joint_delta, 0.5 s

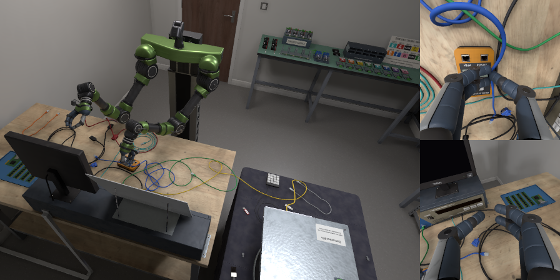R joints 26 40 115 48 -97 91, 690 -410 1140, 82 -26 -50, -30 -95 0, 17, tips 0 -18 145, 12 17 147, -12 16 147. L joints -31 43 82 -13 -78 -166, 684 -111 928, 14 -3 -99, 96 -24 14, 0, tips 0 7 144, 12 -6 144, -12 -5 143. Torso joints 480. Base. Camera 1512 505 2107, -70 -11 -70, -24 97 8

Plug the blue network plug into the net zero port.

R500500500500500500499i500501500m500500500 L517486524512492483500t500488494i500511494m500510495 B500500500
